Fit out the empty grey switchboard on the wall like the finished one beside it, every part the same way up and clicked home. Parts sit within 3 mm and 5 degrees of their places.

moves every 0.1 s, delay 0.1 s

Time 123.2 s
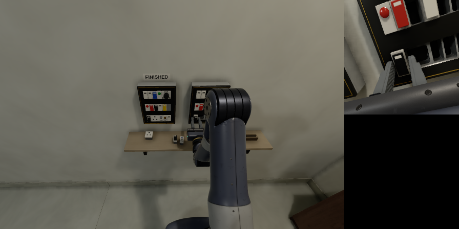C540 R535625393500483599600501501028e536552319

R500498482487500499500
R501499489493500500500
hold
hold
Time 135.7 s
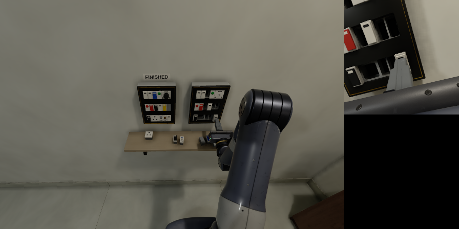C540 R563622388500479598600500500000e558552316

R500500509
R500499508
R500499511
R500499512
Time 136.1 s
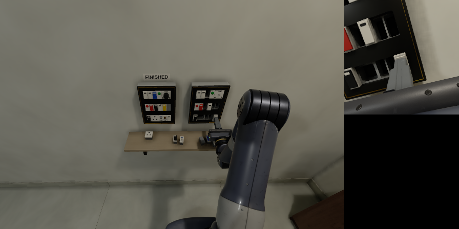C540 R563623391500479598600500500000e558553317

R500499512
R500499511
hold
hold
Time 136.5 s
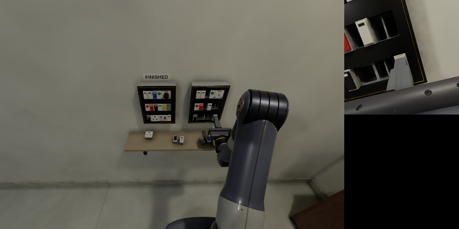C540 R563622393500479598600500500000e557553318

R500499501
R499500491499500500500
R498501482495500499500
R497502478490500498531
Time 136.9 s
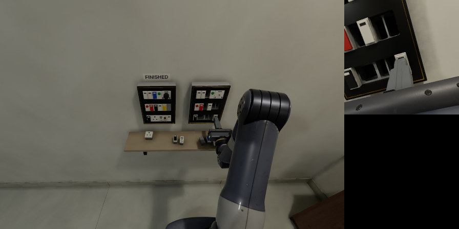C540 R563623389500480598600500500000e557552316

R496504481486501498500
R495506486483502497500
R495507490483504495500
R495507492483504494500
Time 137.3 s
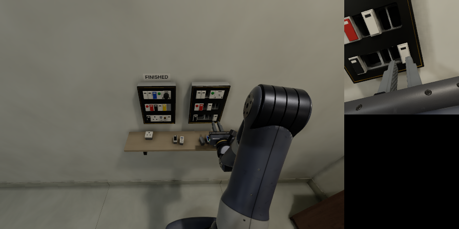C540 R561625383502502600600496498022e554543306

R494508493482503495500
R493509494481502496500
R492511495481501496500
R492512495481500496500
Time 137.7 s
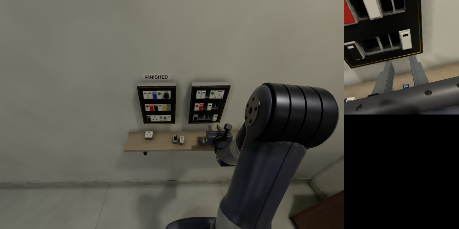C540 R558628380507528596599488496031e547536292

R493511496481500497500
R493511497481500497500
R492512498481499498500
R493512498480499499500
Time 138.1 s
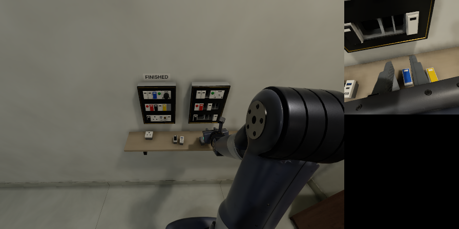C540 R555633379509553585599483500031e543533284

R494512499481499499500
R494511499481499500500
R493511499481499501500
R493511500481498501500
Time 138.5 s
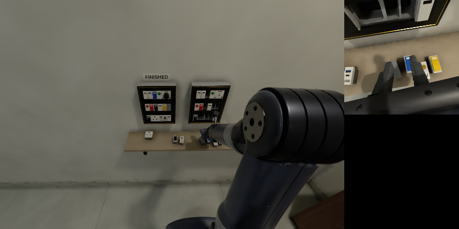C540 R552638379508574567599484506031e541532283

R494511500481498502500
R495511500481498504500
R496510501481497505500
R496510501482497505500
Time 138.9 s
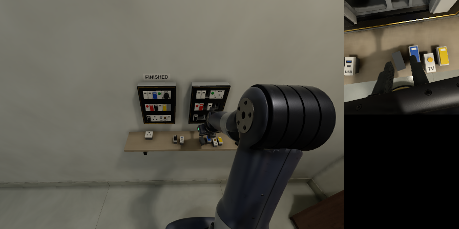C540 R549643379502590544599492513031e542534289

R496510501484498503500
R497511502486499501500
R497513504489499500500
R498513504492499500500
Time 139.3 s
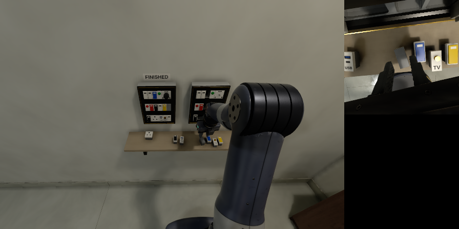C540 R547648380497598522598499518031e543539299

R499508503
hold
hold
hold
R500504499
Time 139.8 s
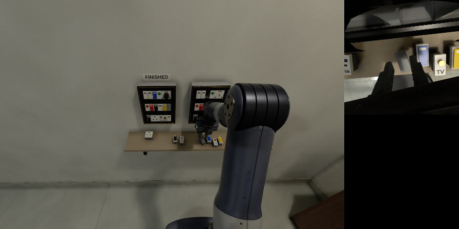C540 R546651381497599517598500518031e543542305

R501510499500499500500
R501512500
R500511500
R500508499
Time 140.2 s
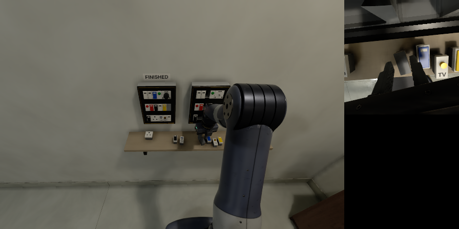C540 R547654382497599517598500519031e543543307

R500504499
R500501499
hold
hold
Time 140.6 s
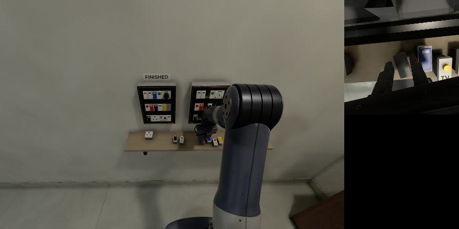C540 R546657382497599517598500519031e543544308

R501499499500500500484
hold
hold
hold
hold
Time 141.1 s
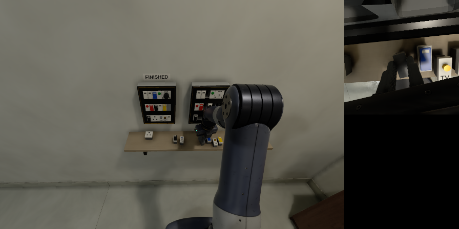C540 R547657381497599517598500519021e543544308

hold
R501490498503500500491
R502480497506500500500
R503476497511501500500
R504478497515502499500
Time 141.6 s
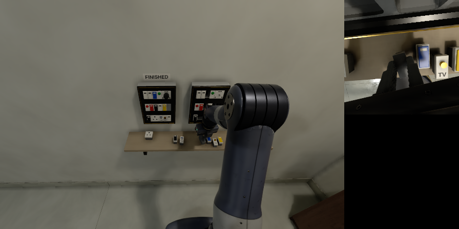C540 R547653381497598521598499519021e543541304

R504481497517502497500
R504483498518502496500
R504483498519503496500
R504482498519503497500
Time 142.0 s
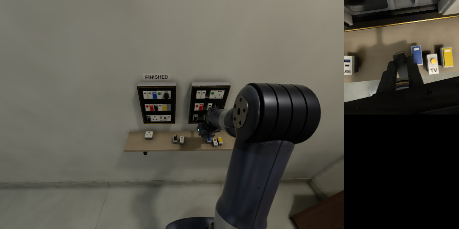C540 R549645380501590544598491515021e542535292

R505482498519502498500
R506482499519502499500
R507481499519502499500
R507480499519502500500
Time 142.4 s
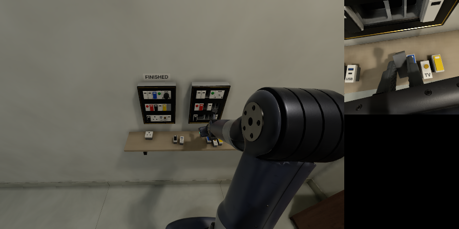C540 R551637380507574567599484507021e541532283

R507480499519501501500
R507480499519501502500
R507479500519501503500
R508479500520500503500
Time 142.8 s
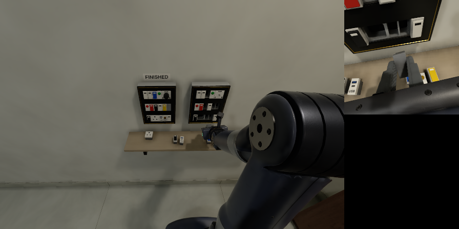C540 R554628379508552585599484501021e542531278

R508479500520500504500
R508480501519500504500
R508479501519499505500
R508480502519498505500
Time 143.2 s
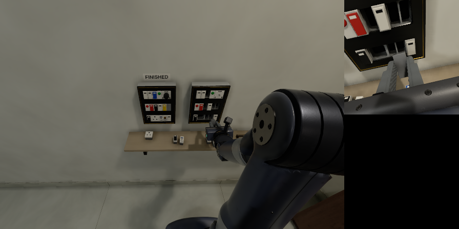C540 R557620379506527596599490496021e544532280

R507481502518496505500
R507482502518496505500
R508481504518497504500
R507482506516499503500
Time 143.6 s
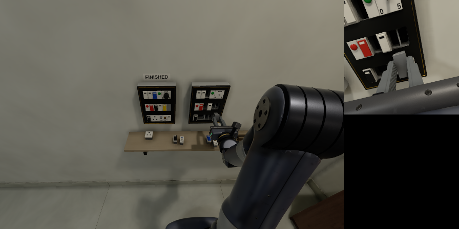C540 R560611380501500600600497499021e549534288

R507484510511500502500
R505486512507500501500
R503492508
hold
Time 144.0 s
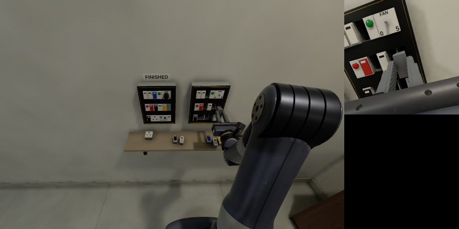C540 R563605384500483598600500500021e552537295

hold
hold
R500499502
R501498504
R501498507
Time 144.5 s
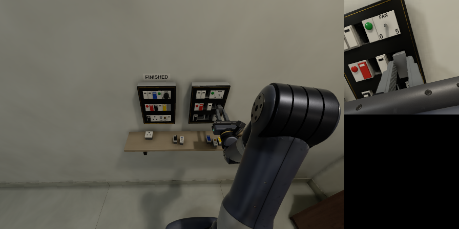C540 R563604385500482598600500500021e552538295

R500499509
R499500511500500499500
R500500512
R501499512
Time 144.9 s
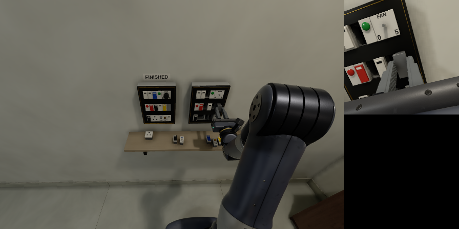C540 R563604389500482598600500500021e552538297

R500499511
R500499508
hold
hold
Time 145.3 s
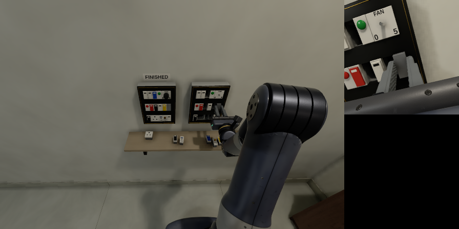C540 R563604393500482598600500500021e552539299

hold
R500499502500500500510
R500499502500500500507
hold
hold
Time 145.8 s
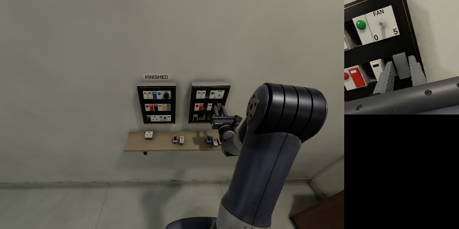C540 R563604393500482598600500500028e552539299

R501499498499500500500
R501501491492500500500
R500502485486500500500
R500501488490500500500
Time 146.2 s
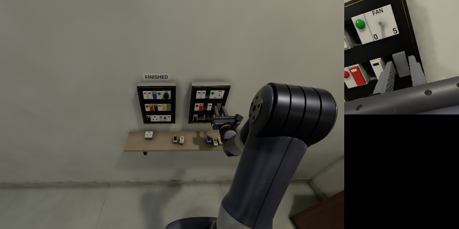C540 R563604391500490599600500500028e551538295

R501501495496500500500
hold
R500499500500500500472
hold
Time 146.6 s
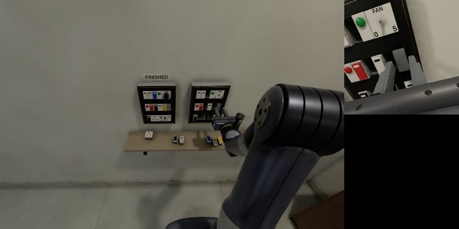C540 R564605389500496600600500500028e549535289

hold
R500500499
hold
hold
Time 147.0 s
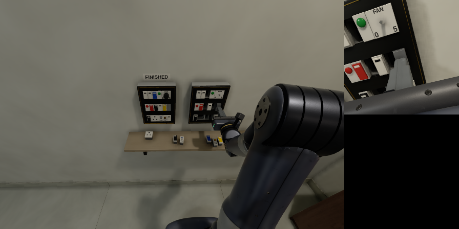C540 R563605389500496600600500500000e549535289

R500500501
R500500505
R500499508
R501499509
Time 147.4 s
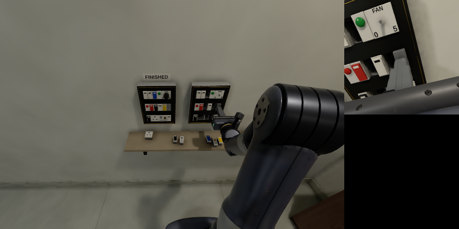C540 R563605390500496600600500500000e549535289

R501500509
R501499510
R500499513
R500499514
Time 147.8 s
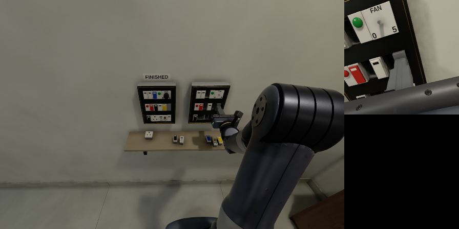C540 R563604393500496600600500500000e549535292

R501500513
R501500512
hold
hold
R500499501
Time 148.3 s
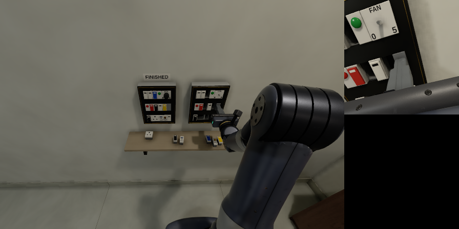C540 R563604394499497600600500501000e550536293

R499500490500500500530
R492504479497500500500
R484510474494500501500
R477514478489500502500
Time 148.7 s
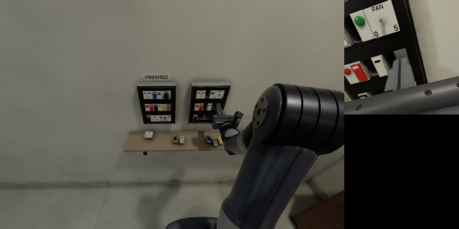C540 R562605389500499600600500500007e548534288

R475517486484499502500
R473518490482498502500
R473519493481498503500
R472520495481498503500
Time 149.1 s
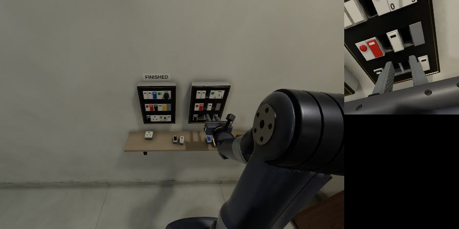C540 R551612382498519598600503501030e543531279

R472520496481499501500
R472520496480499500500
R472520497481499501500
R473520498481499501500
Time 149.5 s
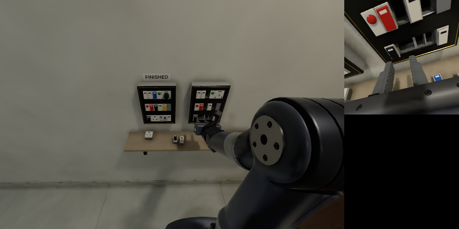C540 R539621381495546589600507502030e540530274

R473521499481499500500
R474520499481499499500
R473521499481500499500
R473520499481500498500
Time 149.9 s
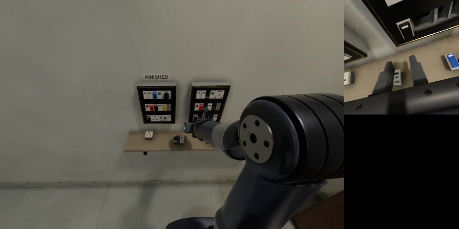C540 R527630381494569573600508501030e537531277

R475520500481501497500
R478519500481501496500
R479519501482501496500
R479520502484500497500
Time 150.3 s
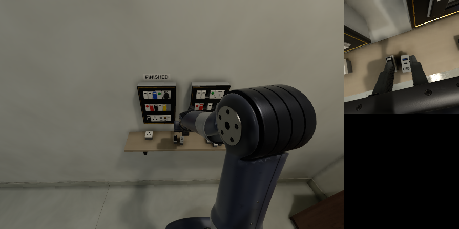C540 R516638381498586550600503498030e532534288

R479523503486500498500
R484521504491500499500
R490518505496500500500
R496509503499500501500
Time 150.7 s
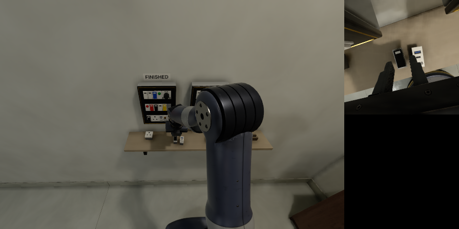C540 R507648382501595532600499497030e526540300

hold
R501499500
hold
hold
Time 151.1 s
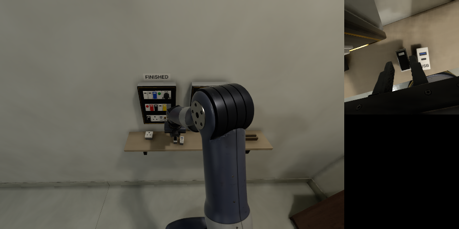C540 R506650383501595531600500497030e525541302

hold
R502505499
R502510499500501500500
R502513500
R501511500
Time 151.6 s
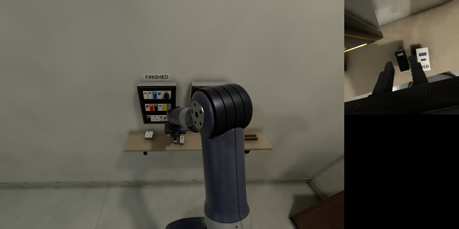C540 R506653383501595531600500497030e525542304

R501508499
R501504499
R501501499
hold
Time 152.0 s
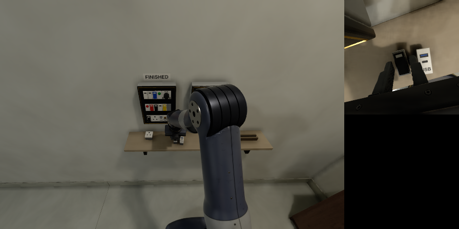C540 R506657383501595531600500497030e524543306

R500500499500500500485
hold
hold
R501499500
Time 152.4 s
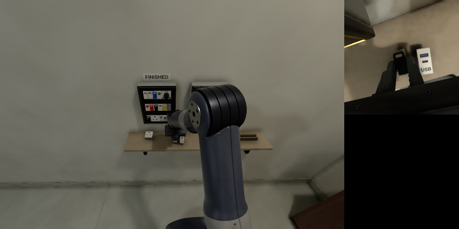C540 R506657383501595531600500497021e524544306

hold
R501499499500500500491
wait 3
R503488498502500500500
R505477497505500501500
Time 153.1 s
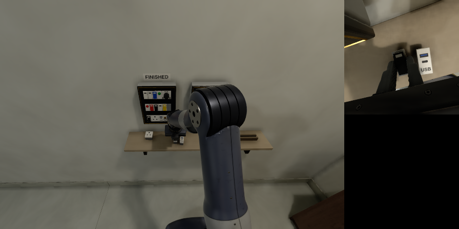C540 R507656383501595531600500497021e524544306

R508473496510499502500
R509476497515498503500
R509479497517498505500
R509481497517497507500
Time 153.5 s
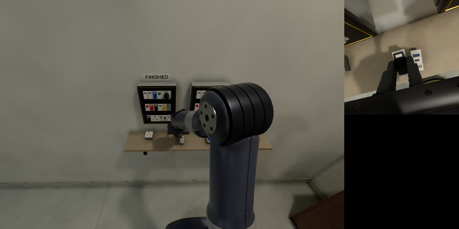C540 R510646382497588547600504499021e528538296

R511481497518496507500
R512481498518497506500
R513480498518498505500
R514479499519499504500
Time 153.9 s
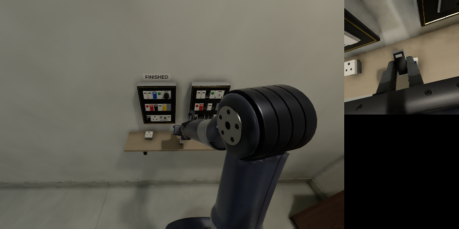C540 R514638381487572568599512505021e533533286

R515479498520499503500
R516479498520500502500
R516479499520500502500
R517480499519501502500
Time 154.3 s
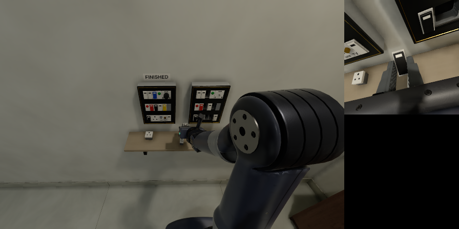C540 R521629380484549586599514510021e536532281

R517480499520502501500
R517480499520502500500
R519480500520503499500
R519480500519503499500
